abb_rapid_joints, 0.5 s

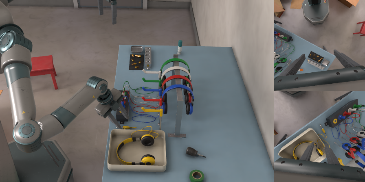R joints -47 60 49 129 61 -80 94, 377 -596 123, 39 -10 -91, 91 20 37, 47. L joints 102 8 -88 72 -80 97 -115, 663 -25 332, 0 0 -100, 0 100 0, 128. Torso joints 741. Camera -265 -1598 1257, 46 63 -63, 81 -58 1
T_ROB_R: MoveAbsJ [-46.8,59.8,48.8,129.1,61.2,-79.9,94.4], vmax, fine, tool0;
T_ROB_R: g_MoveTo 46.8;
T_ROB_L: MoveAbsJ [102.0,7.9,-88.1,72.0,-79.8,96.9,-115.1], vmax, fine, tool0;
T_ROB_L: g_MoveTo 128.0;
Set_torso [740.8];

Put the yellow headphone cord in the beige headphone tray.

T_ROB_R: MoveAbsJ [-45.6,78.0,38.4,120.3,74.8,-78.4,77.4], vmax, fine, tool0;
T_ROB_R: g_MoveTo 38.8;
T_ROB_L: MoveAbsJ [102.0,8.0,-88.1,72.1,-79.7,96.9,-115.0], vmax, fine, tool0;
